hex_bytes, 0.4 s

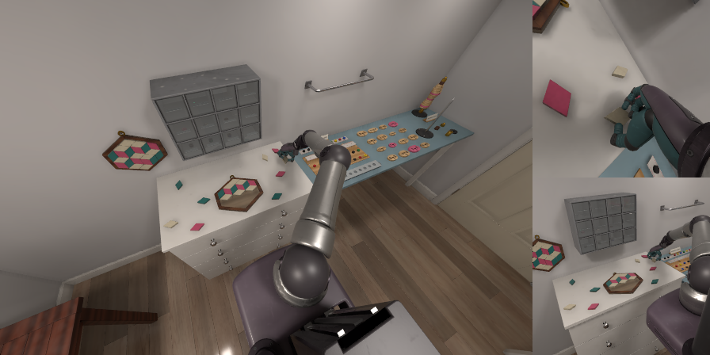R 119 783 773, 1 100 0, -86 0 51, 17, tips 17 24 107, 17 68 108, 6 43 71, -10 40 63, -21 39 56. Base. Camera 796, 0 78 63, 100 0 0

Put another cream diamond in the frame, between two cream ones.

B668866E1803809B32FAA8008008008008008008008017E38018067EE7FE80E7E4800800800
